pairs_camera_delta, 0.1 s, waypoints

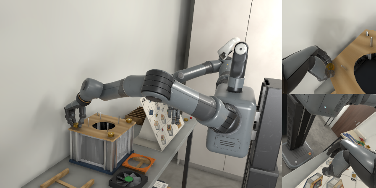R 186 144 1493, -6 95 29, -1 29 -96, 44, tips 17 16 123, 26 77 124, 6 77 124, -13 40 66. L -294 135 1218, -6 96 29, 85 20 -50, 21, tips 17 -27 124, 25 -65 124, 6 -64 124, -14 -42 56. Base. Camera 697, 6 -95 -29

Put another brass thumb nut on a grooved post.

R: position x=-1 y=+0 z=+1 rotation rx=+0.1 ry=-0.2 rz=+0.1 grip=+1 thumb thumb_x=-1 thumb_y=+0 thumb_z=+0 index index_x=+0 index_y=+1 index_z=+0 middle middle_x=+0 middle_y=+0 middle_z=+0 ring ring_x=+0 ring_y=+0 ring_z=-1 | L: position x=+0 y=-1 z=+2 rotation rx=-2.1 ry=+36.7 rz=+11.5 grip=-16 thumb thumb_x=+2 thumb_y=-13 thumb_z=-3 index index_x=-1 index_y=+8 index_z=-2 middle middle_x=+0 middle_y=+4 middle_z=-2 ring ring_x=+0 ring_y=+2 ring_z=+1 | base forward=+0 left=+0 turn_left=+0.0
